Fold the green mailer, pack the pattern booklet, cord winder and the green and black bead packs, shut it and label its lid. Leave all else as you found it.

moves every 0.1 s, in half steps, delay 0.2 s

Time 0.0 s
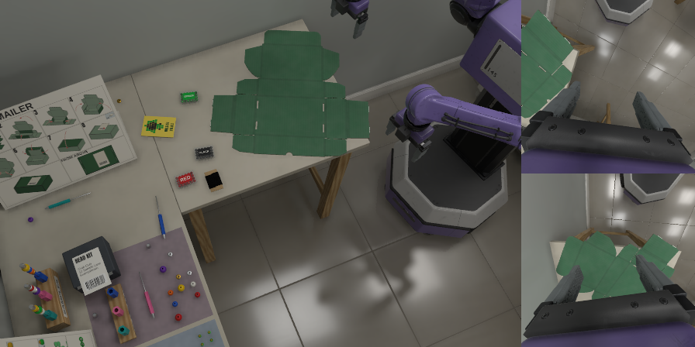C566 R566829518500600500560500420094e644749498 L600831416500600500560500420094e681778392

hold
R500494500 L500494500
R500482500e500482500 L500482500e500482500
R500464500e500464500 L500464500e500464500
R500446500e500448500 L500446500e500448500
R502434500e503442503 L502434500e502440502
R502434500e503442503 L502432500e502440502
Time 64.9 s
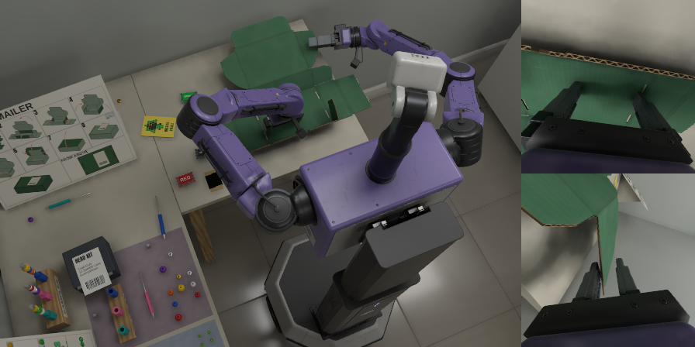C566 R540857523401513493492412454030e640821463 L518880458494598516407500463093e464780409

R550496507
R588492509
R584492509500500500500
hold
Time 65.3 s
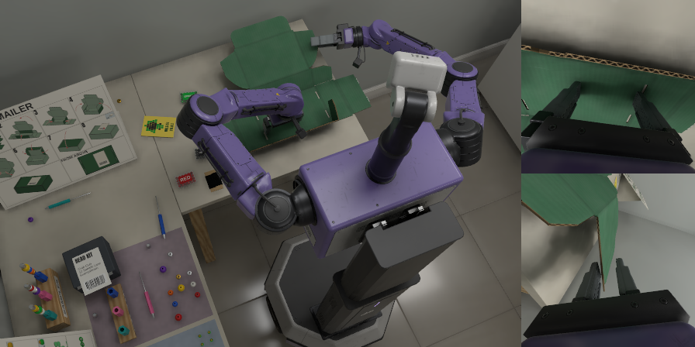C566 R547856523401513494491412454030e645820462 L518880458494599516407500463093e464780409

R516500503
hold
hold
hold
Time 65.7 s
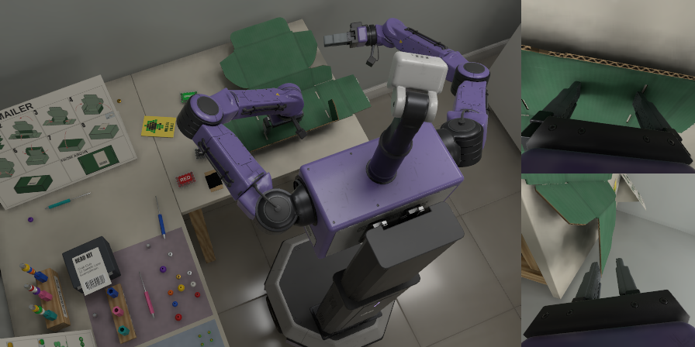C566 R553856524401513494491412454030e649819461 L518880458494598516407500463093e464780409

R513526497489490485500
R528548492476480468493
R536568485469474454500
R531576480466472449489
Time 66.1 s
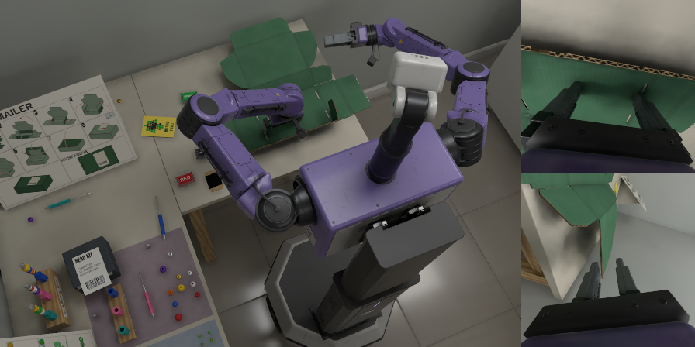C566 R555858523402519489487410458026e648817462 L518880458494598516407500463093e464780409

R512578472467474446500
R491576465468474444494
R471570463470476440500
R464560461472480442492
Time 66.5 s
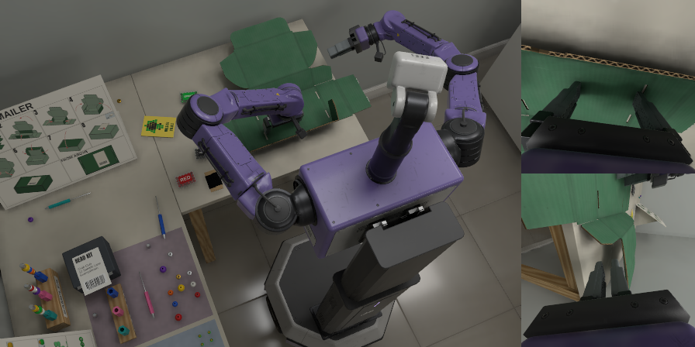C566 R558870518414542469467410471008e638814466 L518880458493598516407500463093e464780409

R477530456483488455500
R497498448494496474500e550466505
R513472441503502486500e605456497
R512462435506504493500
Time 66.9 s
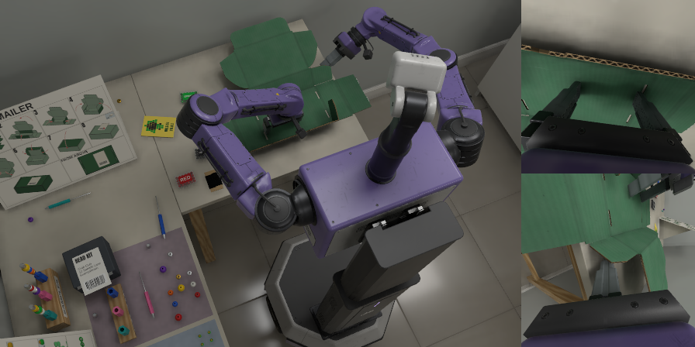C566 R554876511431558457446419478000e630811468 L518880458494599516407500463093e465780409

R502458435508506493500
R482462434508506493500
R465470435510506494500
R453486442510506494500
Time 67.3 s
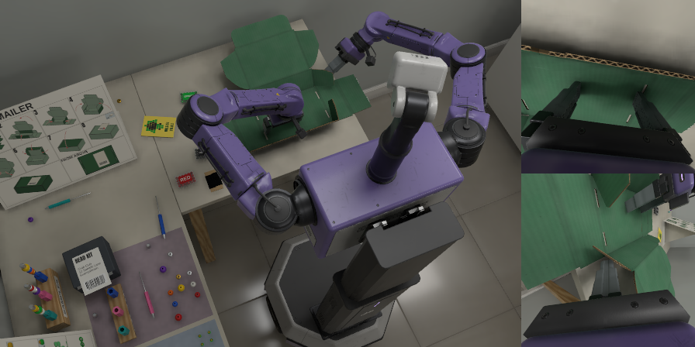C566 R555870500432563462441423476000e646804467 L518880458494598516407500463093e464780409

R451500454508506493500
R450514466508506493500
R450524477507506495500
R454528486507506495500
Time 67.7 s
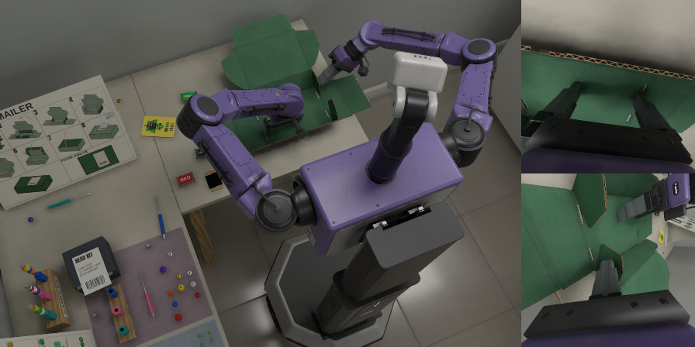C566 R547869491434568468437426474000e648799467 L518880458493598516407500463093e464780409

R461530493505504495500
R473522500505504497500
R487514503502502498500
hold
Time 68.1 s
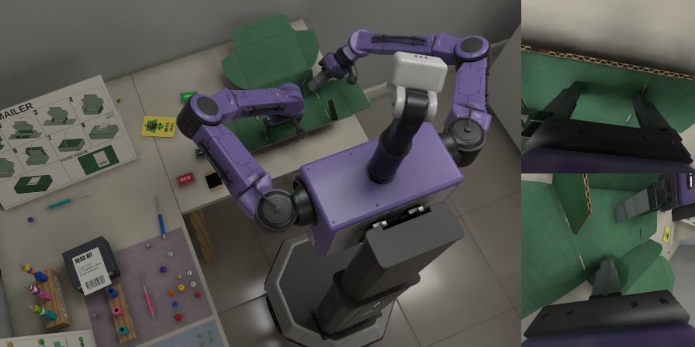C566 R541873489435570472435429473000e643799468 L518880458494598516407500463093e464780409

hold
hold
R527484508e528496492
R555462512e555486484
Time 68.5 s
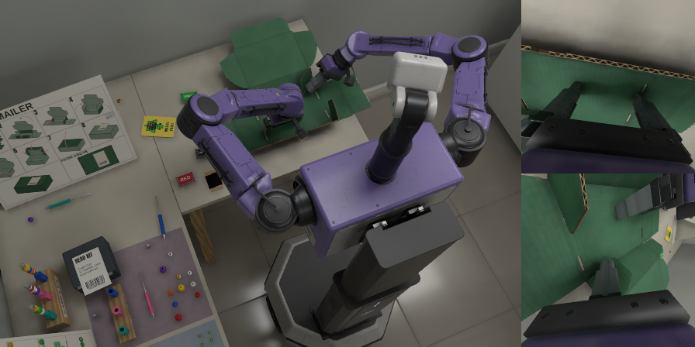C566 R541873489435571473435429473000e643799468 L518880458494598516407500463093e464780409

R578446517
R587440515 L500520502
R589440516 L502506500
R590440512504494501500 L506488501
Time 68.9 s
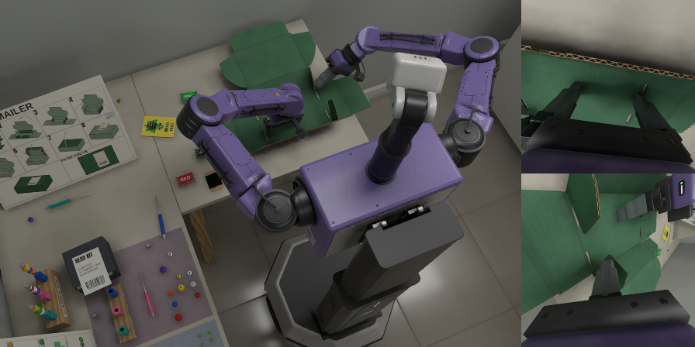C566 R551866491434571474435429473000e653796465 L518880458494598516407500463093e464781409

R599442496527468506500 L510470502
R612446474557436511524 L508452502500496498500e494474490
R625458456579412515500 L486430497498480481500e458476458
R627476453588400518532 L458416495492460463488e425482424
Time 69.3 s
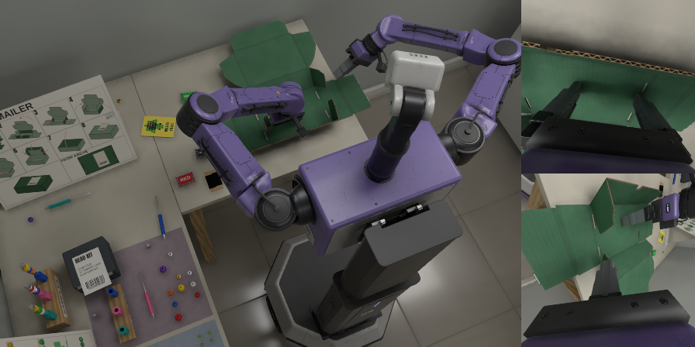C566 R567856491436572474441432456015e666792457 L519877459494599516407500463094e465778408

R626510458588394518500 L437408496487444448500e408488398
R622540466587390515523 L427408498482436443488e413500393
R621562472583388512500 L418426502479426440500e424514393
R616572475577392511523 L410446509475418437494e436530402
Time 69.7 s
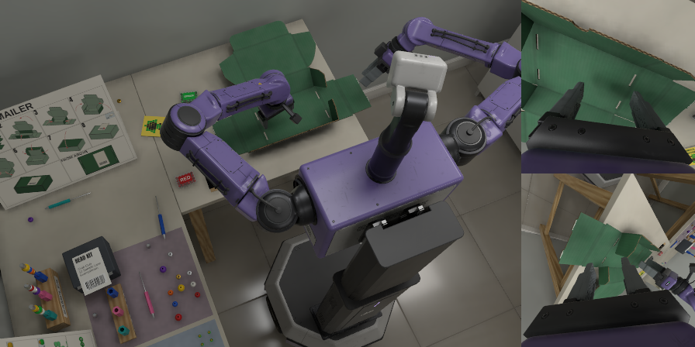C566 R587856484443579477488464407071e681793444 L511863458514598511422518439070e452775394

R579574477553420510500 L401466513469414436500e448540413
R535572479529456508500 L397476520465414437494e462542432
R500572484509482506500 L400492535459416437500
R489568487 L409508551453420436494
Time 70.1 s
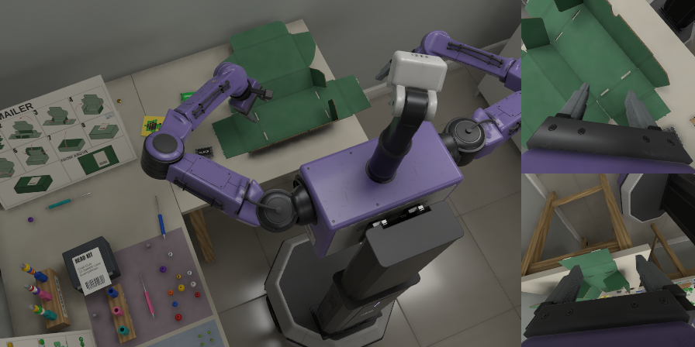C566 R602867480448583479536498407094e686794436 L496855459543590510467525409058e443781380

R490550492500500502500 L422524567445424436500
L436534576443430436494
L447536574441438442500
R500502498 L454536570442446446500
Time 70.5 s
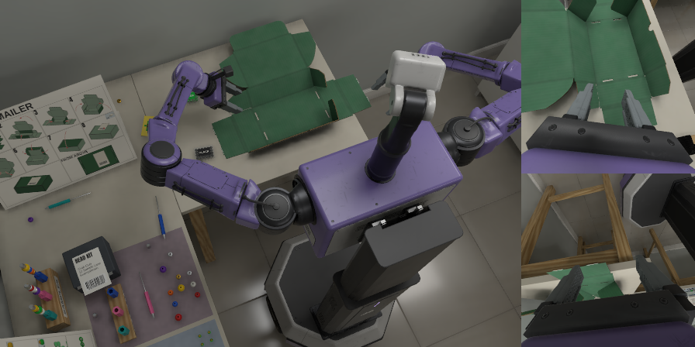C566 R600876479447582478538500407094e684795439 L482858469568572510515499401046e444789385

L473536557449458454494
L510538539460474469500
L547540521469488481500
L567542511476496488500
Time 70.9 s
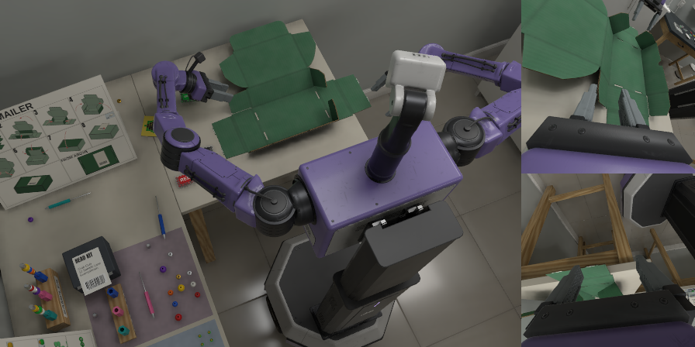C566 R600876478447582478538500407094e684795438 L476864479583554510535463414040e454801399

L570542505477500491500
L565538504481500492500e534534520
L559534503483500494493
L555530502485500495500
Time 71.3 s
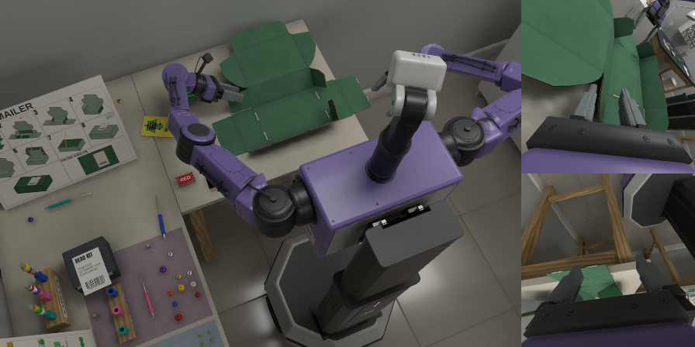C566 R600876478447582478538500407094e684795438 L487870480587550505533450420040e461808405

L545526500489500495490
L529516500
hold
L504502499
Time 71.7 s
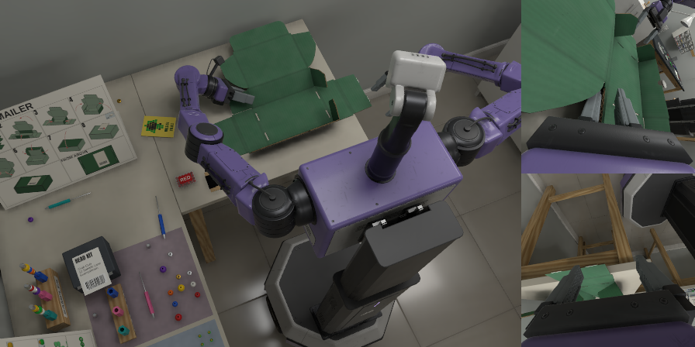C566 R600876478447582478538500407094e684795438 L495874480588547501532443424026e465811407

L502500498500500500474
R500500500
L500500500
hold
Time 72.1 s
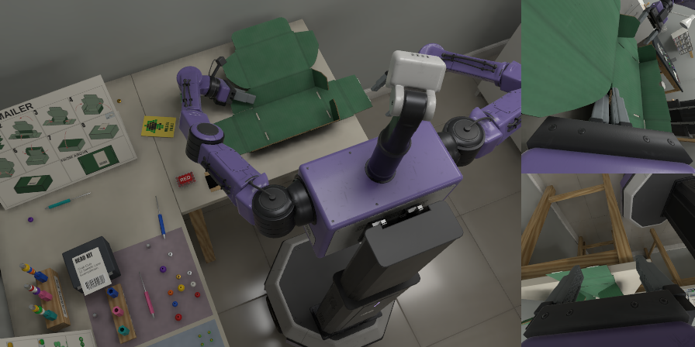C566 R600876478447582478538500407094e684795438 L495875480588547501532443424007e465811407

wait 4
R500498498 L500498498
R501496496
hold
hold
hold
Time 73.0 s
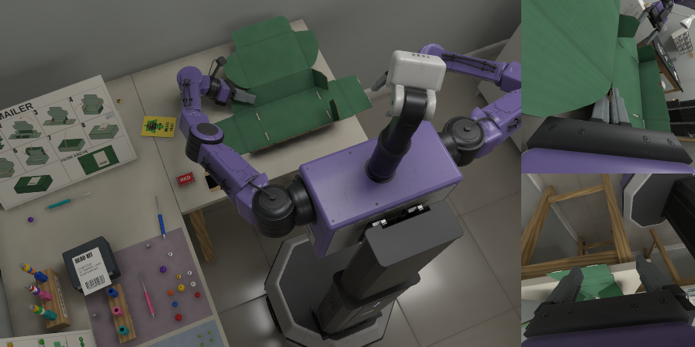C566 R600876478447582478538500407094e685795438 L495875480588547501532443424006e464811406

L498492498505502495500
L499486496512504492500
L497480493519506490500
L497478493521506488500
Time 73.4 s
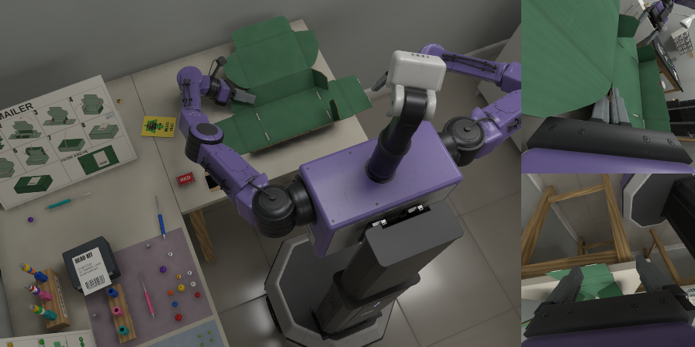C566 R600876478447582478538500407094e685795438 L495874480589546501531444423006e464811406

L497476493521506486500
R498500498 L497478493520506486500
R488502489 L499484496515506489500
R478502481 L500492498507502495500
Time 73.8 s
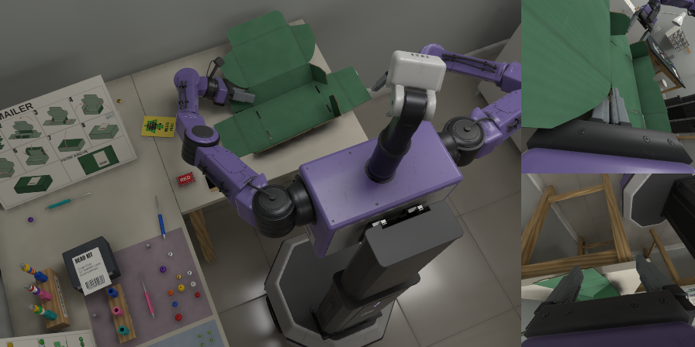C566 R600876478447582478538500407094e685795438 L495871479591541503525451416007e461811404

R466500476500498502500 L502504498503498507500
R460498477499500504500 L506516499500494516500
R455490480501502506500 L506524499501490525500
R453482479503506507500 L510526500502486527500
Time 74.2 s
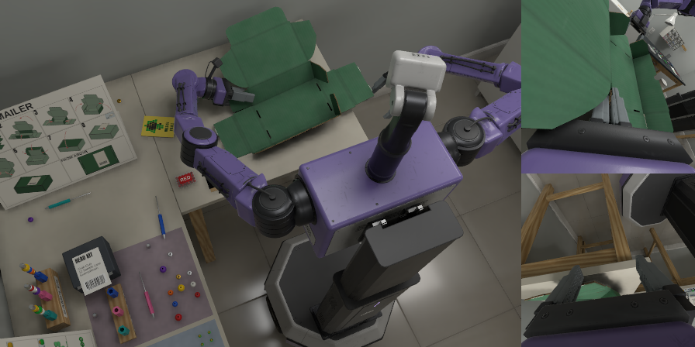C566 R596876475447582478538500407093e684796439 L495870479592540504524455414007e460809403

R449472478508512502500 L506518499509486525500
R444468477512520494500 L507508497516486520500e459472462
R436472473518526482500 L506502493523488517500
R428478472525530473500 L506500491529488519500
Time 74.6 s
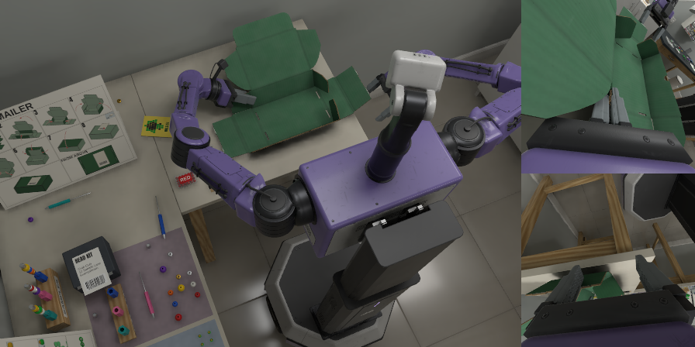C566 R589873472444581483533503406093e684795439 L496873479584552512536461415007e454804398

R422478472528532465500e449500564 L508498490535490518500
R420478474533532462500 L508498490537492518500
R423478477536530459500 L507500489537494517500
R427478478541526456500 L506502491534494514500
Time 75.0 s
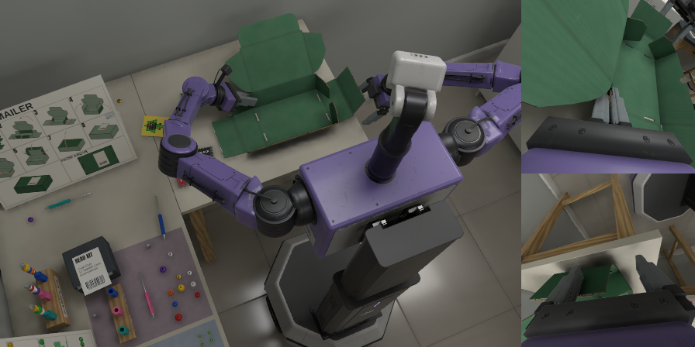C566 R578869468457590502518511402094e677795447 L496873478578557526545480413007e447800389

R435480481544520459500 L504504493525498510500
R444482485543514463500 L503504497513502507500
R462486494534506475500e380484553
R480492498520502486500
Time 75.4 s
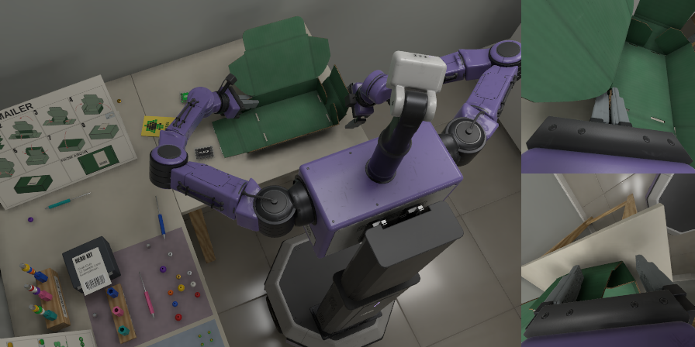C566 R567866464482595527509529405094e654791465 L497873476573557538547498412007e444800384

hold
hold
hold
hold
